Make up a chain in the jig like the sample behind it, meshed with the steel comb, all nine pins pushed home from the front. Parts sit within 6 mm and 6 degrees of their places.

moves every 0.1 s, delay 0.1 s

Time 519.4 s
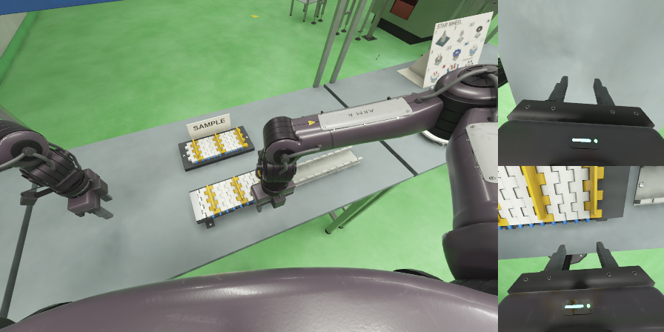C555 R515642310500600501593500537060e584545310 L394640308500600500460500592050e370545243

R499485489e495485500 Le501499502
R500493494
hold
hold
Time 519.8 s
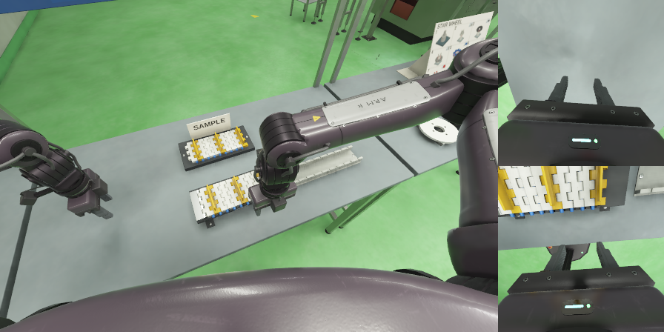C555 R514635305500600500593500537060e582538310 L394640308500600500460500592050e370545243

hold
hold
hold
hold
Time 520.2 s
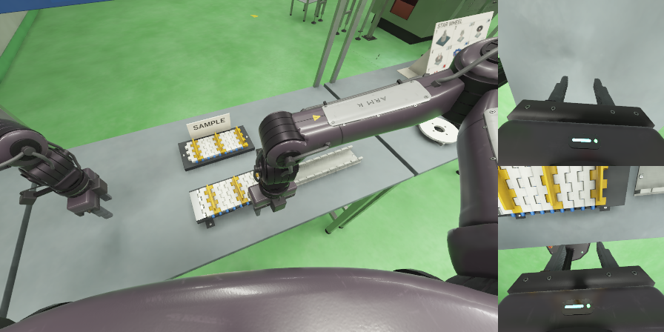C555 R514635305500600500593500537060e582538310 L394640308500600500460500592050e370545243

R501499499
hold
hold
hold
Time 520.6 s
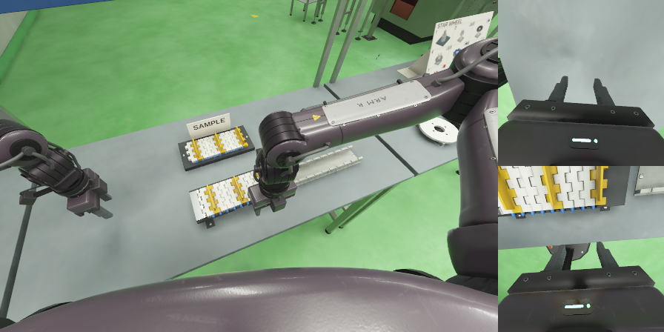C555 R514635305500600500593500537060e582538310 L394640308500600500460500592050e370545243

done
